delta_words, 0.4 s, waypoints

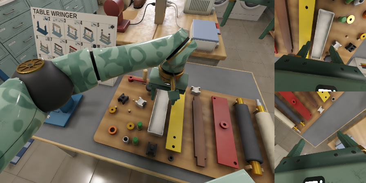R 342 207 433, 1 100 -1, -70 1 71, 110. L 94 394 284, -1 100 0, -96 -1 28, 63. Base. Head -15 51. Camera 495, 0 78 63, 100 0 0

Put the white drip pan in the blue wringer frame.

R near 1 tipaway 0 L near 1 B504497503
